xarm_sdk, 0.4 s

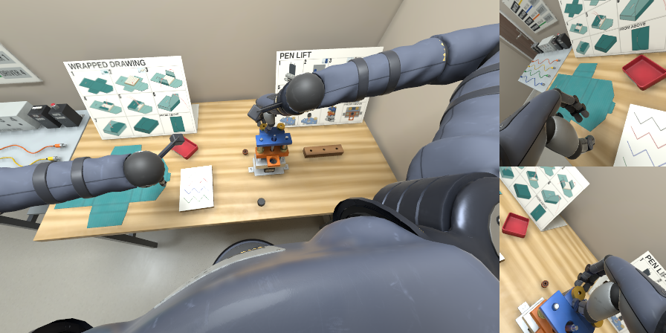R 458 -209 212, 3 1 -100, 100 9 3, 17, tips 15 30 124, 25 62 126, 6 62 125, -9 40 61, -21 40 55. L 440 160 131, 0 0 -100, -80 -60 0, 30, tips 15 -24 124, 24 -70 125, 6 -69 125, -10 -40 67, -21 -39 60. Base. Head -21 61. Camera 111 -24 641, 46 -18 -87, -36 -93 0
right.set_servo_cartesian([458.4, -208.8, 211.9, 178.5, -0.2, 95.1])
right.set_gripper_position(153)
right.move_thumb(15.2, 29.6, 124.3)
right.move_index(24.7, 62.2, 125.9)
right.move_middle(6.4, 61.6, 125.2)
right.move_ring(-9.4, 40.2, 61.0)
right.move_little(-20.6, 39.8, 55.4)
left.set_servo_cartesian([440.0, 159.5, 131.3, 179.9, -0.2, -53.1])
left.set_gripper_position(269)
left.move_thumb(14.7, -24.0, 124.3)
left.move_index(23.5, -69.6, 125.3)
left.move_middle(6.1, -69.3, 125.4)
left.move_ring(-9.7, -40.1, 66.6)
left.move_little(-21.5, -39.2, 59.8)
base.move(0.0, 0.0, 0.0)
head.move(-21.3, 60.6)

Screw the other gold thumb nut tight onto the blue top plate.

right.set_servo_cartesian([459.5, -208.1, 211.9, 178.2, -0.2, 44.7])
right.set_gripper_position(21)
right.move_thumb(17.1, 50.5, 117.3)
right.move_index(22.1, 51.6, 121.8)
right.move_middle(5.4, 52.0, 121.2)
right.move_ring(-10.2, 40.6, 57.5)
right.move_little(-21.1, 40.7, 52.1)
left.set_servo_cartesian([440.3, 159.7, 131.7, 179.9, -0.3, -53.1])
left.set_gripper_position(270)
left.move_thumb(15.4, -23.5, 124.3)
left.move_index(23.6, -69.6, 125.3)
left.move_middle(5.4, -69.4, 125.2)
left.move_ring(-10.0, -40.2, 66.9)
left.move_little(-21.3, -39.2, 59.9)
head.move(-21.2, 60.6)
